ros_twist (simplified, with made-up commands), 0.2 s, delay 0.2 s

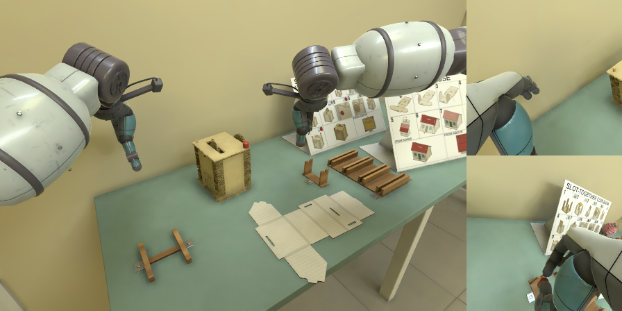R 763 -150 161, 0 0 -100, 77 -64 0, 3, tips 24 41 133, 27 73 136, 9 55 81. L 851 308 203, 0 0 -100, -100 -9 0, 119, tips 20 32 141, 30 -148 142, 6 -148 143. Base. Camera 209 265 517, 81 -30 -51, -37 -93 -6

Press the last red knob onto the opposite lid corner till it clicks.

right_twist: {linear: {x: 0.120, y: 0.188, z: 0.065}, angular: {x: 0.00, y: -0.02, z: 0.35}}
right_gripper: {position: 0.001}
right_thumb: {thumb_x: 0.002, thumb_y: 0.005, thumb_z: -0.003}
right_index: {index_x: 0.000, index_y: 0.000, index_z: 0.000}
right_middle: {middle_x: 0.000, middle_y: 0.003, middle_z: -0.005}
left_twist: {linear: {x: 0.000, y: 0.000, z: 0.000}, angular: {x: 0.00, y: 0.00, z: 0.00}}
left_gripper: {position: 0.119}
left_thumb: {thumb_x: 0.000, thumb_y: 0.000, thumb_z: 0.000}
left_index: {index_x: 0.000, index_y: 0.000, index_z: 0.000}
left_middle: {middle_x: 0.000, middle_y: 0.000, middle_z: 0.000}
cmd_vel: {linear: {x: 0.000, y: 0.000}, angular: {z: 0.00}}
